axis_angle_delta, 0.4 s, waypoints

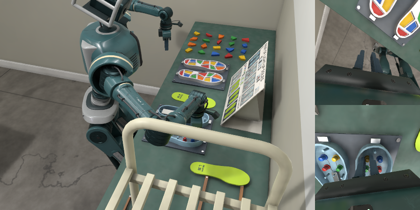R 388 -246 874, 0 0 -100, -11 -99 0, 13. L 307 381 973, 1 0 -100, 0 -100 0, 20. Base. Camera 191 -1176 1850, 2 76 -65, 100 -5 -2

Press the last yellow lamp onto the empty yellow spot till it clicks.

right position: 0.0 -0.1 0.0; gripper: 2.8
left position: 0.2 -0.1 0.0; rotation: 0.38 0.93 -0.03 0.2
base: 0.0 0.0 0.0
